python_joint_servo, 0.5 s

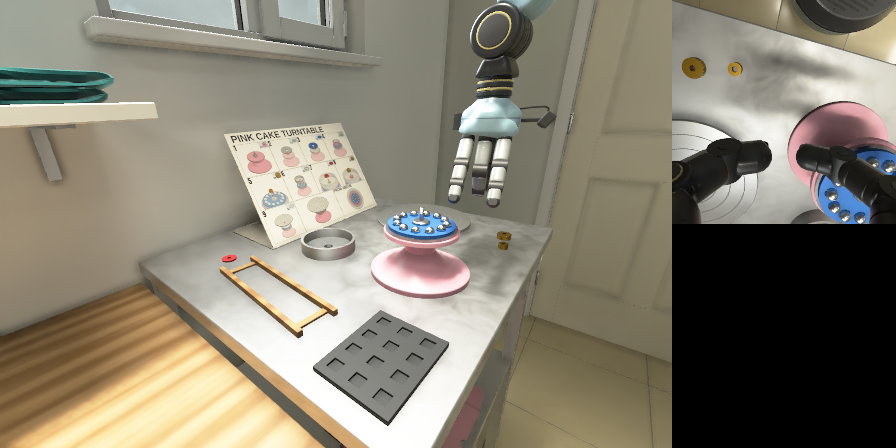R joints 38 38 27 119 -25 31 -104, 597 -138 142, -2 6 -100, -36 93 7, 19, tips 0 -23 158, 30 124 157, 0 20 160, -30 125 157. Torso joints 634. Base. Camera 311 463 315, 73 -58 -35, -63 -77 -4
arm.servo_j([0.661, 0.659, 0.467, 2.071, -0.442, 0.549, -1.824])
arm.gripper.move(0.019)
arm.move_thumb(0.000, -0.023, 0.158)
arm.move_index(0.030, 0.124, 0.157)
arm.move_middle(0.000, 0.020, 0.160)
arm.move_ring(-0.030, 0.125, 0.157)
torso.move(0.634)
base.move(0.000, 0.000, 0.000)

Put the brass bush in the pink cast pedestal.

arm.servo_j([0.775, 0.813, 0.472, 2.056, -0.759, 0.496, -2.301])
arm.move_thumb(0.000, -0.022, 0.158)
